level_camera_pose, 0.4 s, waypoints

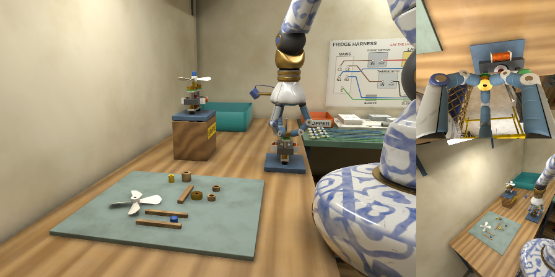R 212 193 809, 0 100 0, 77 0 64, 19, tips 0 -18 132, 15 7 131, -16 8 132. Base. Camera 290, 0 24 97, 100 1 0
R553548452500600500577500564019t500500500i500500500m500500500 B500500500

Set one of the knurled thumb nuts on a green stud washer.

R553548453500600500576500564024t500498500i502501500m498501500
